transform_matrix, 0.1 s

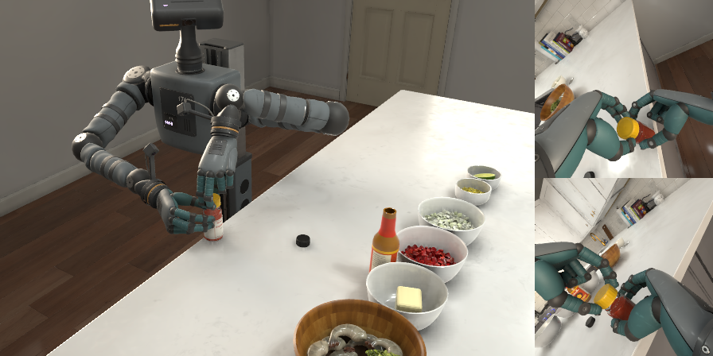R 372 315 59, -44 88 -17, 89 45 1, 37, tips 15 20 124, 24 71 125, 6 71 125, -10 43 56, -22 42 51. L 368 318 102, 0 -1 -100, -94 -34 0, 32, tips 15 -24 124, 24 -71 125, 6 -70 125, -10 -43 55, -22 -42 51. Camera 1147 967 684, -74 -48 -47, -54 84 0
right matrix: -0.083 0.895 -0.439 0.372 0.152 0.447 0.882 0.315 0.985 0.006 -0.173 0.059; gripper: 0.037; thumb: 0.015 0.020 0.124; index: 0.024 0.071 0.125; middle: 0.006 0.071 0.125; ring: -0.010 0.043 0.056; little: -0.022 0.042 0.051
left matrix: 0.343 -0.939 -0.001 0.368 -0.939 -0.343 -0.005 0.318 0.005 0.003 -1.000 0.102; gripper: 0.032; thumb: 0.015 -0.024 0.124; index: 0.024 -0.071 0.125; middle: 0.006 -0.070 0.125; ring: -0.010 -0.043 0.055; little: -0.022 -0.042 0.051

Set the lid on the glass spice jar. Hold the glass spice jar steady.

right matrix: -0.082 0.894 -0.441 0.372 0.152 0.448 0.881 0.315 0.985 0.006 -0.172 0.058; gripper: 0.022; thumb: 0.016 0.037 0.121; index: 0.023 0.062 0.124; middle: 0.006 0.063 0.123
left matrix: -0.081 -0.997 -0.003 0.368 -0.997 0.081 -0.001 0.317 0.001 0.003 -1.000 0.099; gripper: 0.017; thumb: 0.015 -0.040 0.120; index: 0.022 -0.061 0.123; middle: 0.006 -0.063 0.123; ring: -0.010 -0.043 0.056; little: -0.022 -0.042 0.050
